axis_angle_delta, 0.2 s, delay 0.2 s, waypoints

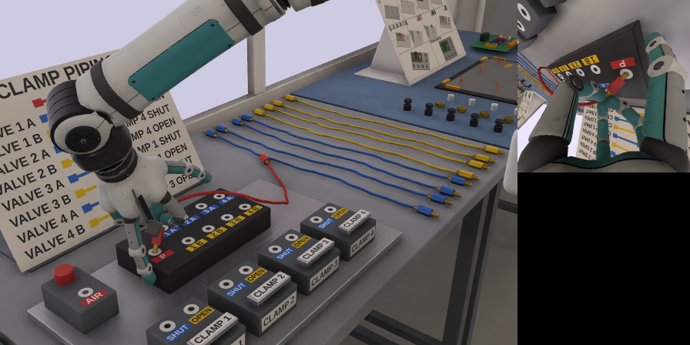R 607 344 91, 10 -52 -85, 98 18 0, 1, tips 0 -9 133, 89 -29 145, 5 7 133, -6 6 133, -89 -29 145. Base. Camera -2 843 558, 57 -69 -45, -77 -64 -1

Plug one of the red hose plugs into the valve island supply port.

position: -0.5 1.3 0.1; rotation: 0.54 0.84 0.00 0.6; gripper: 0.0; thumb: 0.0 0.5 -0.4; index: 1.2 -0.4 -0.7; middle: -0.3 -0.4 -0.3; ring: 0.4 -0.3 -0.3; little: -1.2 -0.4 -0.7
base: 0.0 0.0 0.0
